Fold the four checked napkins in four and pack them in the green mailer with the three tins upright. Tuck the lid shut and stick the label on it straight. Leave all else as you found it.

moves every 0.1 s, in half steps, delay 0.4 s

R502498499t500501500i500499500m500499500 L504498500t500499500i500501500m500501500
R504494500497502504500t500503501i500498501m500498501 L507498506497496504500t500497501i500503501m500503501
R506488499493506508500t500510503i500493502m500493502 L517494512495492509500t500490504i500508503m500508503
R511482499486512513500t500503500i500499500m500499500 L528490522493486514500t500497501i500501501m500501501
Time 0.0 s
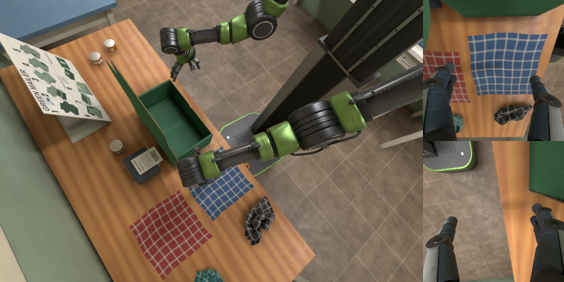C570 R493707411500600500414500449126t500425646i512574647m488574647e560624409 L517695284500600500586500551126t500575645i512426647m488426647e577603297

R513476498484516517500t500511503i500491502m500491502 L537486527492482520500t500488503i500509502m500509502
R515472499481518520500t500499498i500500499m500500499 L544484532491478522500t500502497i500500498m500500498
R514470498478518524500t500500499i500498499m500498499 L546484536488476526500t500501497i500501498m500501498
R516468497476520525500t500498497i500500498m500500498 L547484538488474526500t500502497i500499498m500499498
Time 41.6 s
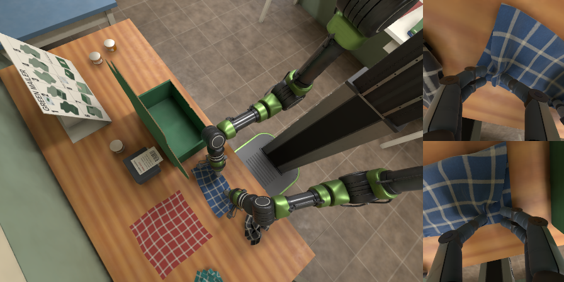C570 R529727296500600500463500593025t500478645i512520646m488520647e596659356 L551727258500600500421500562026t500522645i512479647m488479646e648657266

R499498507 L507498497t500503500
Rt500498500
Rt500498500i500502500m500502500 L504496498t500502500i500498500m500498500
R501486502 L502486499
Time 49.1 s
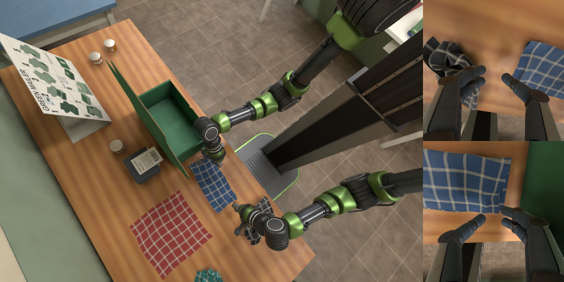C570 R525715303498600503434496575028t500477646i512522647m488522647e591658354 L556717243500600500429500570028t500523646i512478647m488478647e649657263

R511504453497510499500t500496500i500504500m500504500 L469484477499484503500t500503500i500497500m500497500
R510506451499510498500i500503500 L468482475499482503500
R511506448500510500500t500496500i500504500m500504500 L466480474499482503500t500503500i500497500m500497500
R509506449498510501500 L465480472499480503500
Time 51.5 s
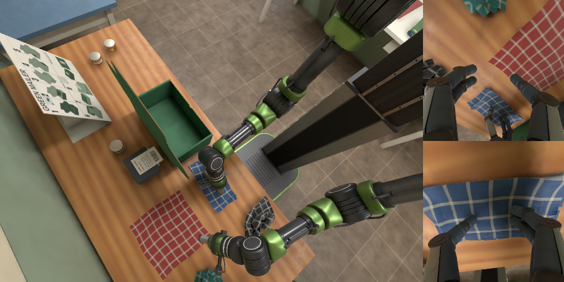C570 R529728278500600501447499585059t500462646i512538647m488537647e585657347 L526702220493600495403495524059t500539646i512463647m488463647e627648253

Rt500501500i500499500m500499500
Rt500504500i500497500m500497500
Rt500510499i500492499m500492499
Rt500519496i500486498m500486498
Rt500522494i500483496m500483496
Rt500496501i500502501m500502501
Rt500488503
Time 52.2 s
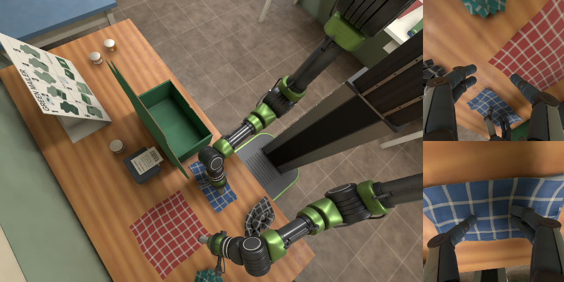C570 R529728278500600501447499585056t500463646i512536647m488536647e586657347 L526702220493600495403494524059t500539646i512463647m488463647e626648253

hold
hold
Rt500496501i500502500
hold
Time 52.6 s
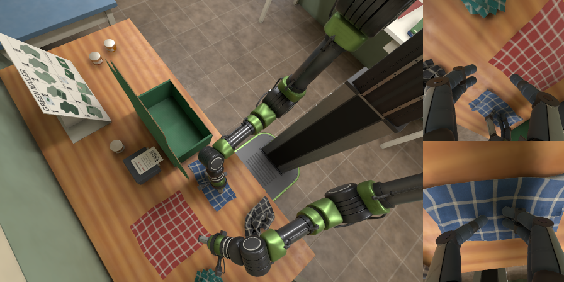C570 R529728278500600501447499585032t500477643i512526645m488525645e586657347 L526702220493600495403494524059t500539646i512463647m488463647e626648253

Rt500500501i500499500m500499500
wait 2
R501502502
R501504502t500501500i500499500m500499500
Rt500505498i500497499m500496499
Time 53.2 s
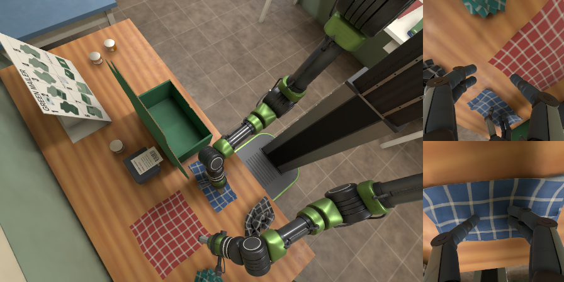C570 R529728278500600501447499585047t500467646i512531647m488531647e586657347 L526702220493600495403494524059t500539646i512463647m488463647e626648253

Rt500501500i500499500m500499500
Rt500504499i500497499m500497499
Rt500507499i500495499m500495499
Rt500511497i500491498m500492498
Rt500514496i500490498m500490498
Rt500513496i500489498m500489498
Rt500507499i500493499m500493499
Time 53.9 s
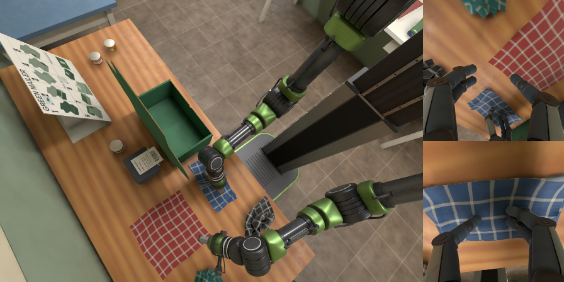C570 R529728278500600501447499585042t500470645i512529646m488529646e585657347 L526702220493600495403494524059t500539646i512463647m488463647e626648253

Rt500502501i500497500m500497500
Rt500488505i500507503m500508503
hold
Ri500507502m500507502
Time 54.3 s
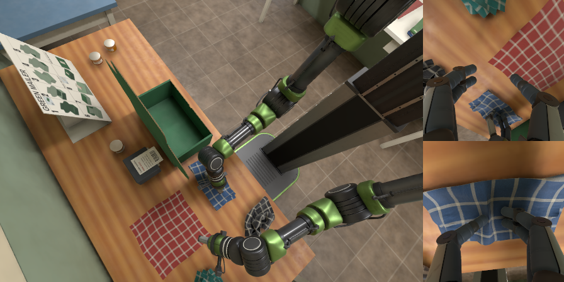C570 R529729278500600501447499585016t500485641i512518644m488518644e585657347 L526702220493600495403494524059t500539646i512463647m488463647e626648253

Rt500493502i500505501m500504501
R503502501t500494501m500503500
Rt500496501i500501500m500500501
Rm500499500
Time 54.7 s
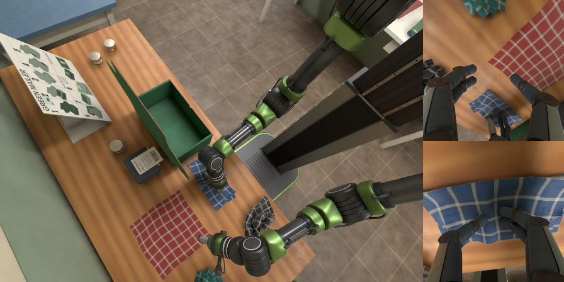C570 R529728278499600501447499585027t500478645i512522646m488522646e585657347 L526702220493600495403494524059t500539646i512463647m488463647e626648253

Rt500502500i500498500m500497500
Rt500511497i500491498m500491498
Rt500518493i500485495m500486495
Rt500518493i500485495m500486495
Rt500509497i500492498m500492498
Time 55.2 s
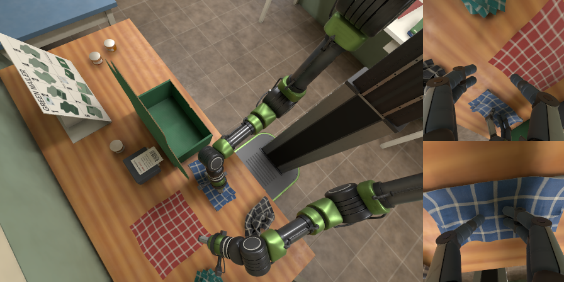C570 R529728278499600501447499585031t500476645i512524647m488524647e585657347 L526702220493600495403494524059t500539646i512463647m488463647e626648253

Rt500487506i500509504m500509504
hold
Rm500510503
Rt500493502i500506501m500506501
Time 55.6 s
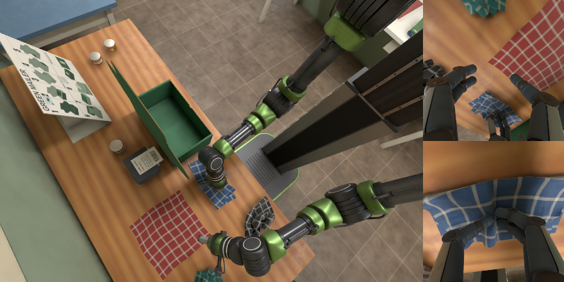C570 R529729278500600501447498585000t500494639i512509642m488510642e585657347 L526702220493600495403494524059t500539646i512463647m488463647e626648253

Rt500494501m500504500
Rt500494501i500503500
R502498499t500494501i500501500m500501500
hold
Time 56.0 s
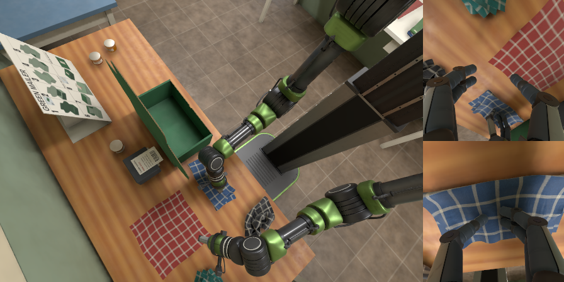C570 R529728278499600501447499585022t500481645i512520646m488520646e585657347 L526702220493600495403494524059t500539646i512463647m488463647e626648253

Rt500496501m500499500
R501500502t500497501
Rt500498501
Rt500495500i500503500m500503500
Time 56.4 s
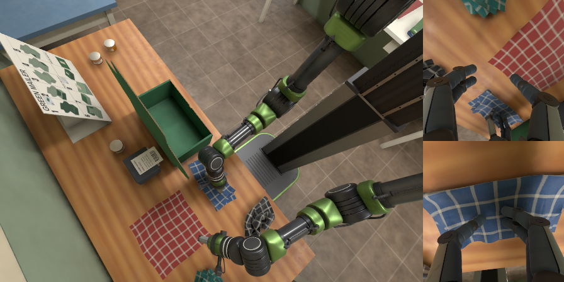C570 R529728278499600501447499585028t500477645i512522646m488522646e585657347 L526702220493600495403494524059t500539646i512463647m488463647e626648253

Rt500495500
R503502501t500494500i500504500m500504500
Rt500495500m500503500
R504502500t500494500i500503500m500504500
hold
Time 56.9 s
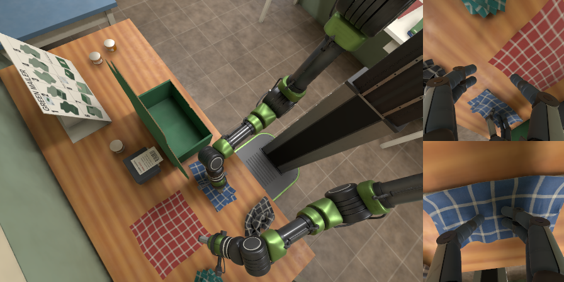C570 R529728278500600501447499585032t500474646i512523646m488522646e585657347 L526702220493600495403494524059t500539646i512463647m488463647e626648253

R504502498t500494500i500504500m500504500
Ri500503500
R504502498t500494500i500504500m500503500
Rt500495501
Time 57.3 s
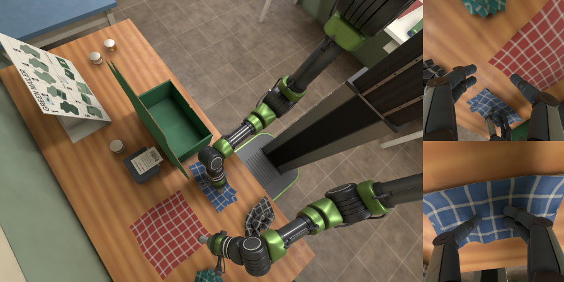C570 R529728278500600501447499585040t500469645i512526646m488527646e586657347 L526702220493600495403494524059t500539646i512463647m488463647e626648253

Rt500494501i500504500m500504500
R504502500i500504500
R504494498
R505482497t500498500i500501500
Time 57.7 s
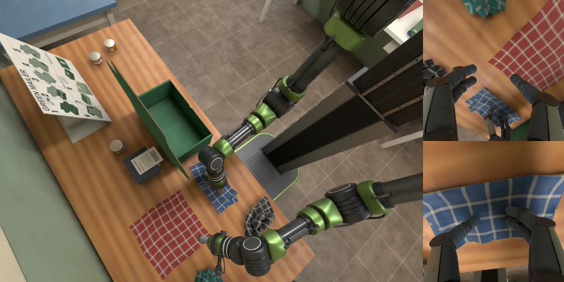C570 R529728277500600501447499585047t500466645i512530646m488530646e585657347 L526702220493600495403494524059t500539646i512463647m488463647e626648253

R505466496t500502500i500498500m500498500
R504456494t500510498i500493499m500493499
R506458488t500516497i500489498m500489498
R510470484t500502500i500499500m500499500
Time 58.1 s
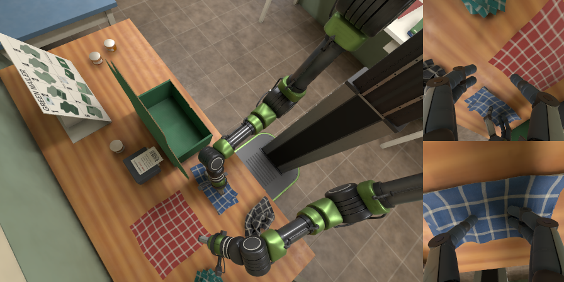C570 R529728277500600501447499585055t500461646i512533646m488533646e586657347 L526702220493600495403494524059t500539646i512463647m488463647e626648253

R518484472501500502500i500505501m500506501
R524492462
R531494450501500502500
R537494443503500501500m500502500
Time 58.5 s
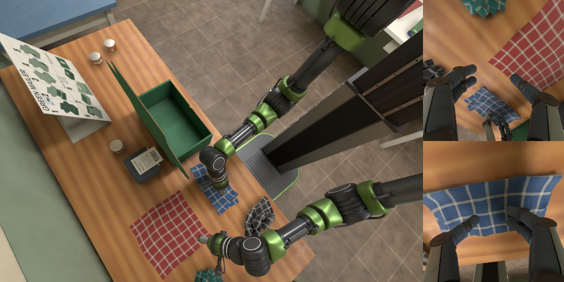C570 R530721276499600501447498585037t500472644i512526645m488526645e586657347 L526702220493600495403494524059t500539646i512463647m488463647e626648253

R540496439504500503500t500499500
R541496441
R538498449
R532496456501500502500
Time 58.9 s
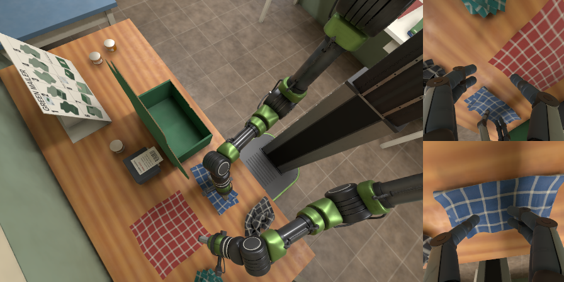C570 R534720269499600502447497585049t500467645i512532646m488533647e586656344 L526702220493600495403495524059t500539646i512463647m488463647e626648253

R523498469
hold
R506498495
hold
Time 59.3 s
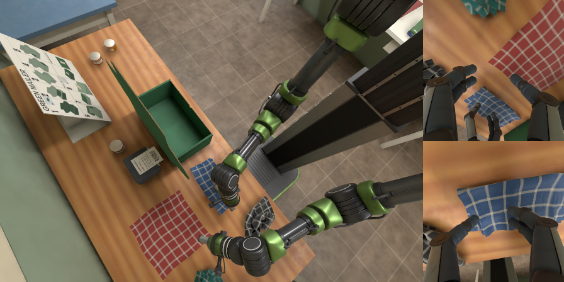C570 R540720260497600504447495585050t500466645i512532647m488533646e586656340 L526702220493600495403494524059t500539646i512463647m488463647e626648253

hold
hold
hold
hold
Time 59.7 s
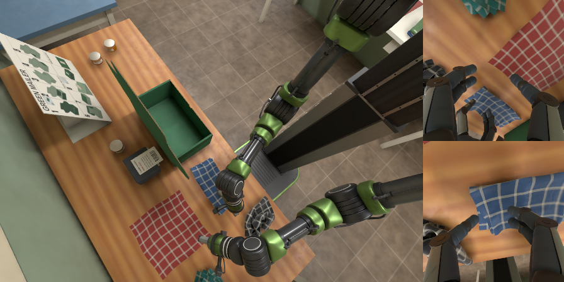C570 R542719257497600504447495585050t500466645i512532647m488533646e586655339 L526702220493600495403494524059t500539646i512463647m488463647e627648253

hold
R501500502
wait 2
R505510496
R508522489
R512532483
R512534483
R510530489
R505526497
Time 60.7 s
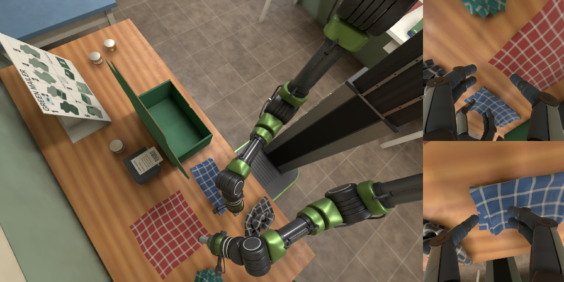C570 R542720256497600504447495585050t500466645i512532647m488533646e585655338 L526702220493600495403494524059t500539646i512463647m488463647e626648253

R503520501
R501516502
hold
hold
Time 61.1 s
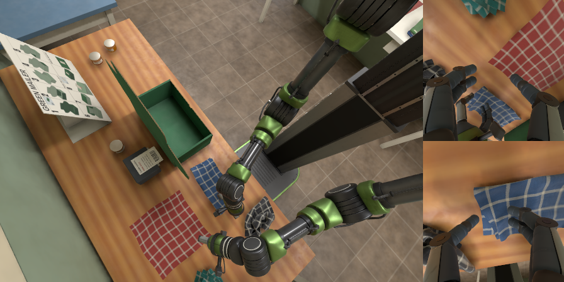C570 R544726254497600505447495585050t500466645i512532647m488533646e585655337 L526702220493600495403494524059t500539646i512463647m488463647e626648253

hold
Rt500499501
hold
hold
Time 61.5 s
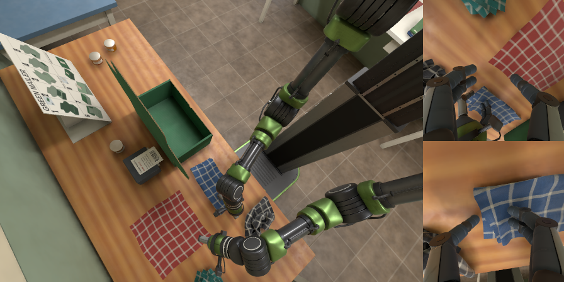C570 R544728254497600504447495585049t500467645i512532647m488533646e585655336 L526702220493600495403494524059t500539646i512463647m488463647e626648253

R500506504t500501500i500498500m500498500
R498506505t500507499i500494499m500494499
R497506508t500516496i500487497m500487497
Rt500520495i500485497m500485497
R498504510t500525491i500481495m500481495
R499500507t500518494i500485496m500485496
R499498507t500509498i500491498m500491498
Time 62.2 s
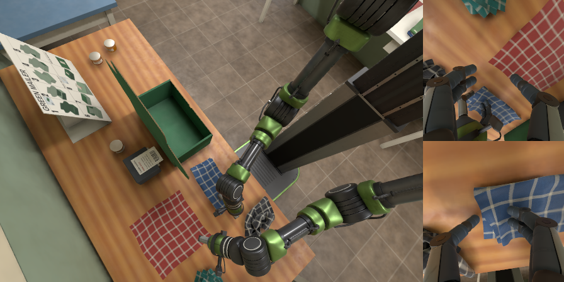C570 R544728254497600503447496585044t500469645i512529646m488530646e585655336 L526702220493600495403494524059t500539646i512463647m488463647e626648253

R499496507t500500503i500497501m500497501
R499498507t500495504i500502502m500502502
R498498505t500490505i500506503m500505503
R498500505t500487506i500509504m500508504
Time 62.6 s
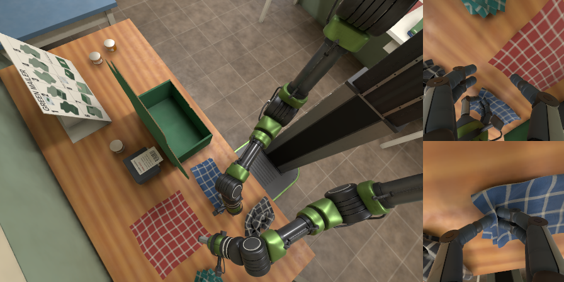C570 R543729255497600504447495585000t500494637i512510642m488511641e585655337 L526702220493600495403494524059t500539646i512463647m488463647e626648253

R498498505t500492504i500506503m500506503
R499500507t500498502i500500501m500501501
R499502507t500505499i500494499m500495499
R499504507t500513495i500488496m500489496
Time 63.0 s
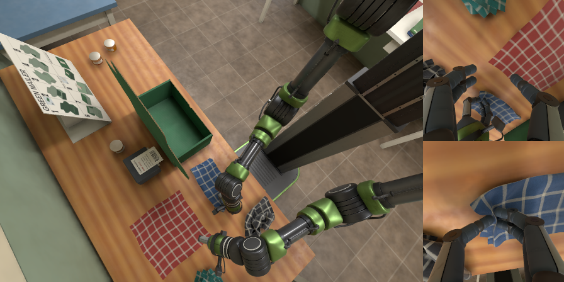C570 R543729256497600504447495585008t500488642i512513644m488513644e585655337 L526702220493600495403494524059t500539646i512463647m488463647e626648253

R497502508t500520490i500483493m500483493
R497500508t500521489i500482492m500482492
R497498508t500518490i500484493m500484493
Rt500518490i500483492m500484493
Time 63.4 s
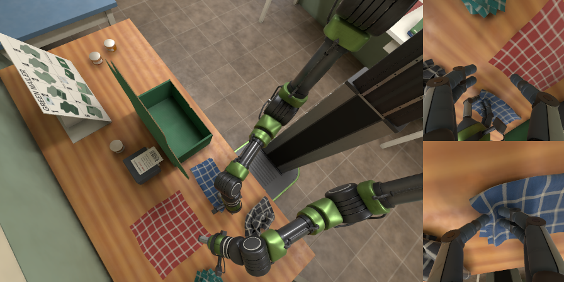C570 R542728256497600504447495585011t500487644i512514646m488515646e585655338 L526702220493600495403494524059t500539646i512463647m488463647e626648253

R498500505t500518490m500483493
R498500505i500482492
R498500505t500519489m500483492
hold
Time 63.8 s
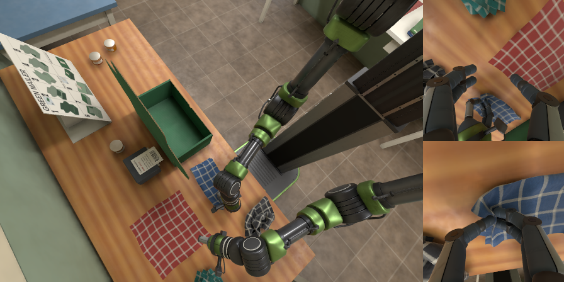C570 R541729258497600504447495585000t500494640i512509644m488509643e585655338 L526702220493600495403494524059t500539646i512463647m488463647e626648253

Ri500482491m500483492
hold
hold
hold
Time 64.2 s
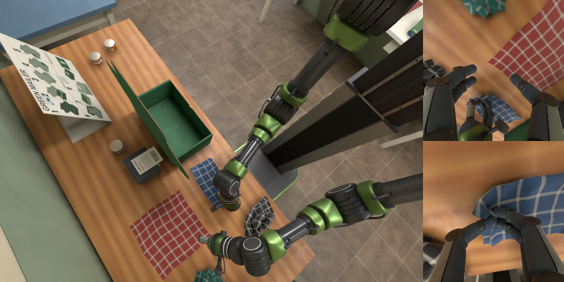C570 R541729258497600504447495585000t500494640i512508644m488508644e585655339 L526702220493600495403494524059t500539646i512463647m488463647e626648253

R501482506
R498464510501500502500
R495444513
R493434514
R492424517503498501500
R491420518504498503500
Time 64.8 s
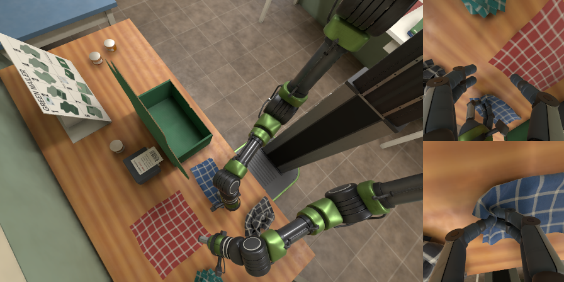C570 R541727259497600504447495585000t500495640i512508644m488508644e585656339 L526702220493600495403494524059t500539646i512463647m488463647e626648253

R491416518504498503500
R490418520504498503500
R489418523504498503500
R488418526503498505500
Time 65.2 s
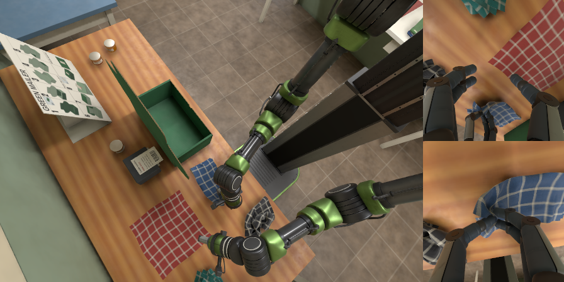C570 R539715261496600505447493584000t500495640i512508644m488508644e586656341 L526702220493600495403494524059t500539646i512463647m488463647e626648253

R486414531501498506500
R486410535500496509500
R483408539500496509500
R482406542499496512500
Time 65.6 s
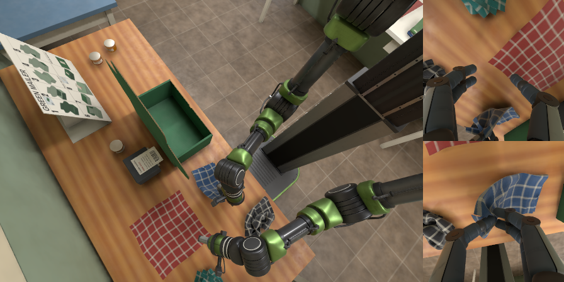C570 R537701265494600507446491584000t500495640i512508644m488508644e586656342 L526702220493600495403494524059t500539646i512463647m488463647e626648253

R480406543499496512500
R479408545499496512500
R480412543499494512500
R480416543501494511500
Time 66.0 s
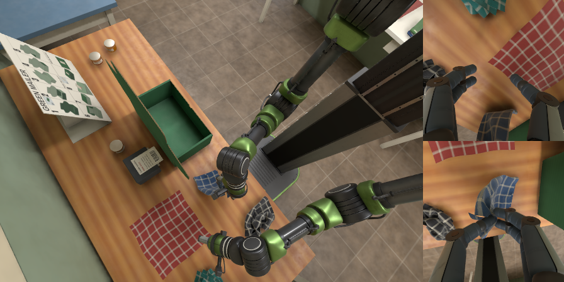C570 R534686271488599506445489583000t500495640i512508644m488508644e586656343 L526702220493600495403494524059t500539646i512463647m488463647e626648253

R483424539501496511500
R485434534500496509500
R491454522499498507500
hold
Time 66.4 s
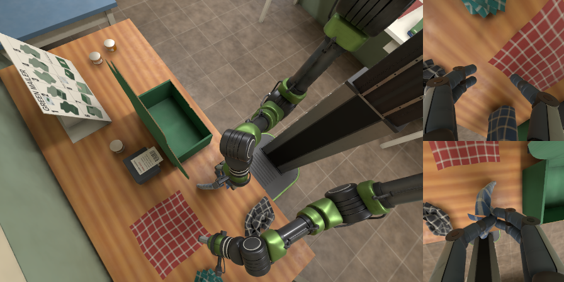C570 R530671278481598504443486581000t500495640i512508644m488508644e585656343 L526702220493600495403494524059t500539646i512463647m488463647e626648253

R500490504
hold
hold
hold
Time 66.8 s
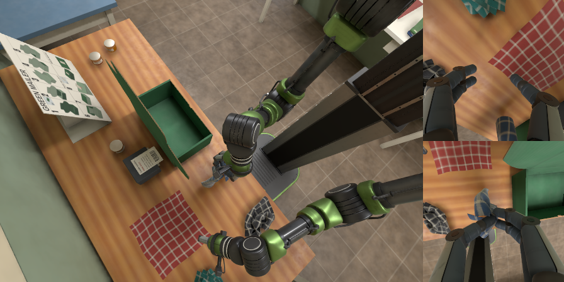C570 R528663282477597503443484580000t500495640i512508644m488508644e583656343 L526702220493600495403494524059t500539646i512463647m488463647e626648253

hold
hold
hold
hold
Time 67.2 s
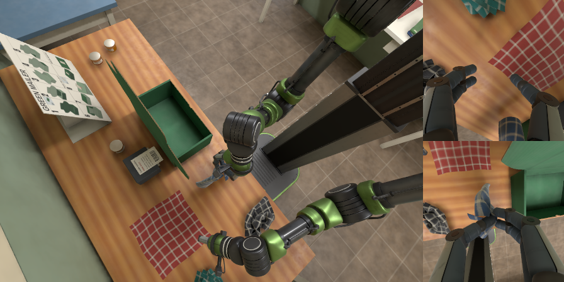C570 R528662282477597503443484580000t500495640i512508644m488508644e582656342 L526702220493600495403494524059t500539646i512463647m488463647e626648253

hold
hold
hold
hold
